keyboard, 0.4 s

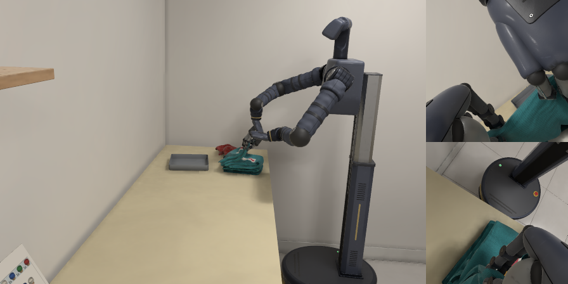R 226 569 2298, -58 81 13, 79 59 -17, 4, tips 16 31 125, 22 50 126, 4 51 124, -12 47 122, -27 49 109. L 197 569 2167, -58 80 13, 78 60 -17, 4, tips 10 -34 124, 21 -51 126, 5 -55 128, -12 -47 122, -27 -49 109. Base. Camera 726, 1 24 97, 100 -3 0

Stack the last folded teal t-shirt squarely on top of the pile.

R> d17 f20 s4 q1 j1 x4 L> d19 f20 s4 q1 j1 x4
